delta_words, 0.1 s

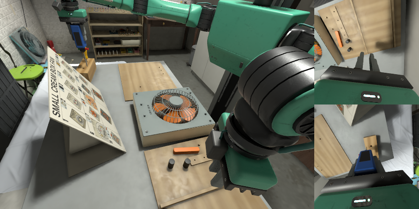R -371 260 762, 2 100 0, -100 2 -9, 42. L 142 286 120, 1 100 0, -16 0 -99, 18. Base. Camera 1302, 5 66 75, 100 -8 0

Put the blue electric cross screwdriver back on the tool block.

R left 25 down 4 away 4 tipleft 1 close 10 L right 0 B500500500
